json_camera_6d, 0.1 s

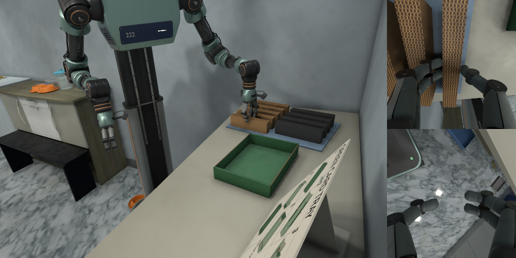R -305 79 930, 20 97 15, 22 10 -97, 40, tips 0 -29 130, 12 28 131, -12 28 131. L 270 -57 1176, 10 89 44, -65 39 -65, 28, tips 0 23 146, 12 -23 147, -12 -22 147. Base. Camera 547, -9 -90 -43
{"right": {"position": [-0.305, 0.079, 0.930], "rotation": [0.957, -0.222, 0.189, 0.216, 0.103, -0.971], "gripper": 0.040, "thumb": [0.000, -0.029, 0.130], "index": [0.012, 0.028, 0.131], "middle": [-0.012, 0.028, 0.131]}, "left": {"position": [0.270, -0.057, 1.176], "rotation": [0.750, 0.220, -0.624, -0.654, 0.391, -0.648], "gripper": 0.028, "thumb": [0.000, 0.023, 0.146], "index": [0.012, -0.023, 0.147], "middle": [-0.012, -0.022, 0.147]}, "base": [0.000, 0.000, 0.000]}

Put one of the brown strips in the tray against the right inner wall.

{"right": {"position": [-0.305, 0.079, 0.930], "rotation": [0.957, -0.222, 0.189, 0.216, 0.103, -0.971], "gripper": 0.039, "thumb": [0.000, -0.029, 0.130], "index": [0.012, 0.028, 0.131], "middle": [-0.012, 0.027, 0.130]}, "left": {"position": [0.269, -0.060, 1.174], "rotation": [0.750, 0.220, -0.624, -0.653, 0.391, -0.648], "gripper": 0.013, "thumb": [0.000, 0.019, 0.145], "index": [0.012, -0.022, 0.146], "middle": [-0.012, -0.019, 0.146]}, "base": [0.000, 0.000, 0.000]}
